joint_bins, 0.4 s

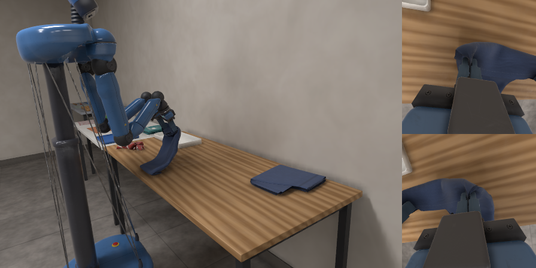R joints -23 3 125 -7 -104 24, 480 -77 246, 43 5 -90, -6 -99 -8, 6. L joints -16 2 123 -1 -100 14, 490 100 229, 42 -11 -90, -6 -99 9, 7. Torso joints 776. Base. Camera -248 -1608 628, 50 83 -24, 85 -52 -5

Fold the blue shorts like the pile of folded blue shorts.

141 154 95 138 124 120 20 135 156 93 133 123 122 11 128 128 128 128
